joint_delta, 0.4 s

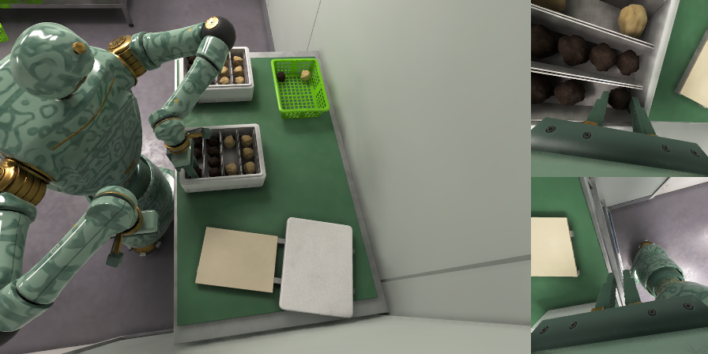R joints 121 51 -82 122 -115 127 88, 427 -206 159, 1 0 -100, -87 -50 -1, 14. L joints 130 23 -105 128 111 -84 160, 426 38 76, 30 -9 -95, 46 -86 23, 36. Torso joints 204. Base. Camera 720 -266 921, -8 41 -91, 92 38 9

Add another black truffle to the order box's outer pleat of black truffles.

L495501501498497497500499 B500500500
